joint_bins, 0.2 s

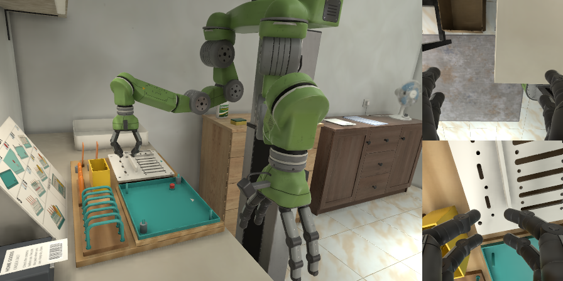R joints -6 -27 87 48 125 142 -38, 464 -156 906, -2 1 -100, -98 20 2, 29, tips 18 -22 146, 18 22 147, -18 22 147, -18 -22 147. L joints 55 -7 83 38 64 -153 100, 339 560 963, 0 0 -100, 0 -100 0, 126, tips 18 74 147, 18 -74 147, -18 -74 147, -18 74 147. Torso joints 707. Base. Camera 653 882 1274, -45 -85 -28, -89 45 7

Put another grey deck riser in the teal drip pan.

145 165 113 99 138 115 92 59 128 128 128 128 128 128 128 128 128 128 128 128 128 128 128 128 128 128 128 255 128 128 128 128 128 128 128 128 128 128 128 128 128 128 128 128
